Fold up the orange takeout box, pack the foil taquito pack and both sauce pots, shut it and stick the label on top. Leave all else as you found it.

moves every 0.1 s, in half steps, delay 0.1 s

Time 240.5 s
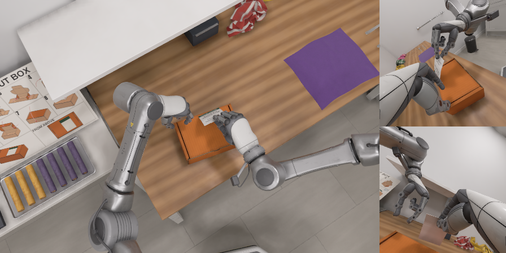C571 R516738338451562562479423561000t518544633i518555635m507549568r489547560e627694301 L486748339503599490405500468018t515473634i517425635m507453580r489456572e446721256

Rt499512496
Rt499512495
Rt499512495
R500500498t499512495
Rt499512496
Rt499512496
Rt499512496
Rt499512495
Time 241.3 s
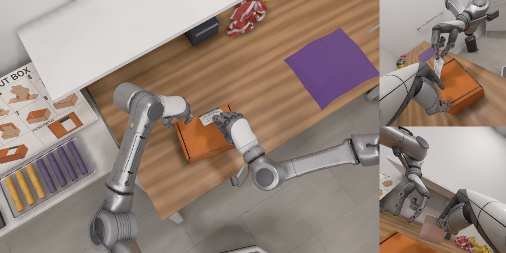C571 R516738338451562562479423561000t518544633i518556635m507549568r489547560e627695301 L486748339503599490405500468018t515473634i517425635m507453580r489456572e446722256

R502506496t499512495 Lt500502500i500498500
R504520496t499512495
R504528498t499512496
R502524498t499512496
R502516494t499512496
R502510490t499512495e496506500
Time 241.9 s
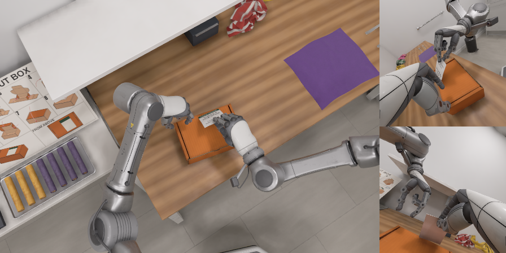C571 R516743338451562562479423561000t518544633i518556635m507549568r489547560e627698300 L486748339503599490405500468021t514475634i517424635m507453580r489456572e446721256

R504508486t499512495e498504500
R506510482t499512495e498504500
R508514480t499512495e502514498 L516500506
R508518478t499512496e500516498 L542502518496500500500
R508522478t499512496 L566504528
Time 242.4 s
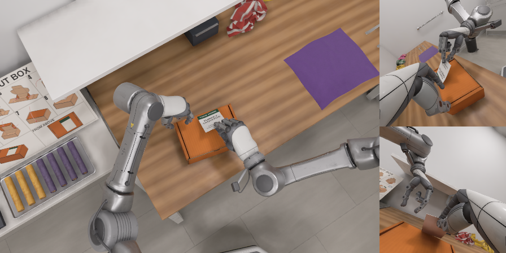C571 R517746335451562562479423560000t518544633i518556635m507549568r489547560e627700300 L487748339503599490405500468021t514475634i517424635m507453580r489456572e446721256

R510526480t499512496 L574504532496500498500
R508526482t499512495 L572504530496500498500
R506526482t499512495 L568504528496500498500
R504524484t499512495 L562508524496500500500
R504524486t499512495e494514498 L548514518
